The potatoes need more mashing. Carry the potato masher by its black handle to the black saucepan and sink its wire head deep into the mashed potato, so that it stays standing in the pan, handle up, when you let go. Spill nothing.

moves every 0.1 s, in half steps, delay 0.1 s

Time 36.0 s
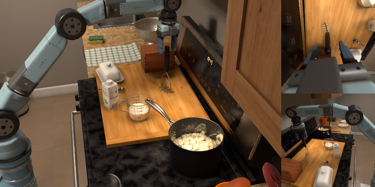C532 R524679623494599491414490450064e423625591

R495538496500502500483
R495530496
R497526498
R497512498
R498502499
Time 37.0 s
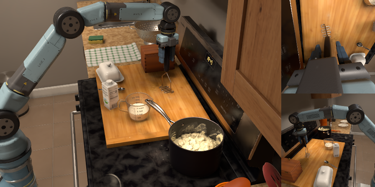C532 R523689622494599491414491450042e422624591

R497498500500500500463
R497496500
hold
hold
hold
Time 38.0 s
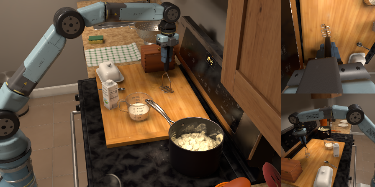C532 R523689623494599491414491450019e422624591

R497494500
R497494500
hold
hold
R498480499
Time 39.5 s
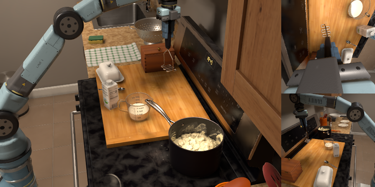C532 R524652608497600493414494450019e423622583

R516480396
R518490394502500501500
R516494393
R516496393
R515496394
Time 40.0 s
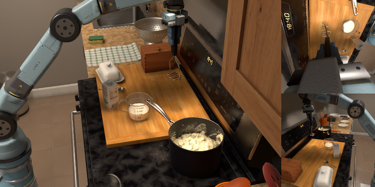C532 R529648580497600494414495450019e424619571

R516496393
R516496393501498498500
R515498394
R513496393501500498500
R513496393
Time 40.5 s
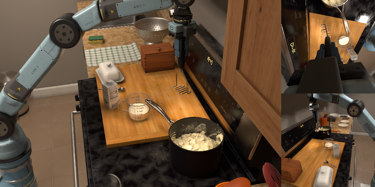C532 R533649552498600495414496449019e427619558

R512496392501500496500
R511498393
R509498395501500496500
R511506396499500494500
R508510397
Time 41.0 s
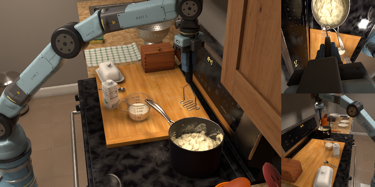C532 R537649523501600496414499449019e432623545

R509516405498500496500
R507520417498500496500
R503516438498500496500
R501514457
R501506480498500499500
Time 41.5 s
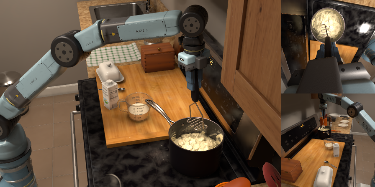C532 R539654502504600495414501449019e434627534

hold
hold
R498512499502500501500
R497530498502500504500
R498554496501500506500
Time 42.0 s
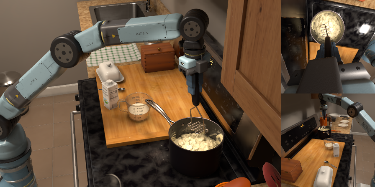C532 R539657500504600495414501449019e434627533

R499570494501500506500
R502580494502500507500
R505576497502500507500
R507560498502500507500
R507542498501500506500
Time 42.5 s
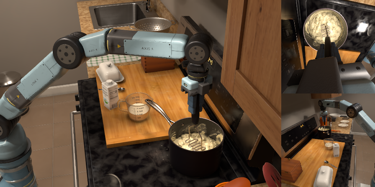C532 R540678499497600497414496449019e436629534

R504534498502500504500
R503536500
R498540499
R500546500
R500550500
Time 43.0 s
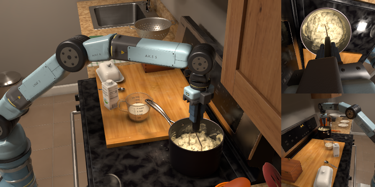C532 R541685499496600497414495449020e438631533

R500556500
R500558500
R500558500
R502550501
hold
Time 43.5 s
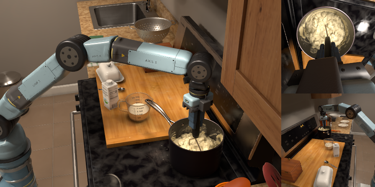C532 R541692499496600497414495449020e438631534

hold
R500528500
hold
hold
hold
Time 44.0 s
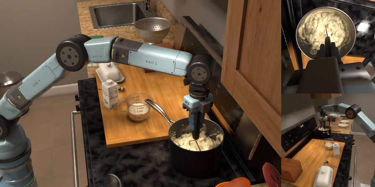C532 R541693499496600497414495449020e438631534

R500508500
R499494502500500503537
R499494502
R499496502
hold
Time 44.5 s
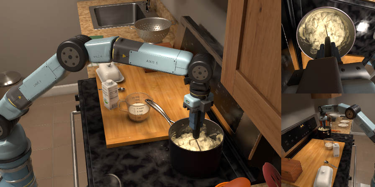C532 R541692499495600497414494449024e438631534

hold
hold
hold
hold
R498494499
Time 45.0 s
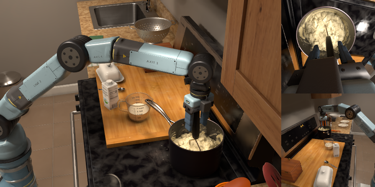C532 R541692499495600497414494449057e438632534

R498480499
R500460500
R502434501
R500412503
R498396503
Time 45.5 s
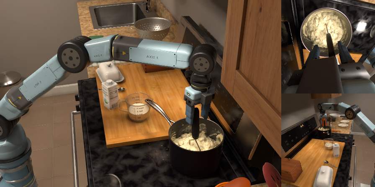C532 R542682499495600497414494449057e438632533

R489394504
R467408507
R444426512
R444448512
R458470508
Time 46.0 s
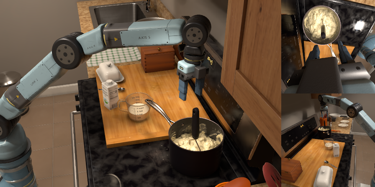C532 R534659501495600497414494449057e435628533

R478486503
hold
hold
hold
R498496499
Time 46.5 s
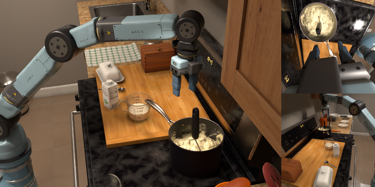C532 R530657502495600497414494449057e429622535

hold
hold
hold
hold
hold
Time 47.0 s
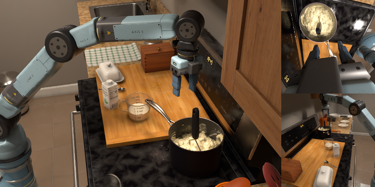C532 R530657502495600497414494449057e429622535

hold
hold
hold
hold
hold
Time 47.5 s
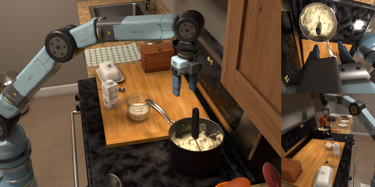C532 R530657502495600497414494449057e429622535

hold
hold
hold
hold
hold
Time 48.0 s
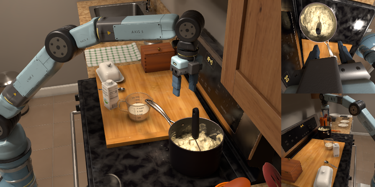C532 R530657502495600497414494449057e429622535

hold
hold
hold
hold
hold
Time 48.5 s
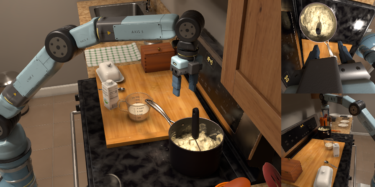C532 R530657502495600497414494449057e429622535

done
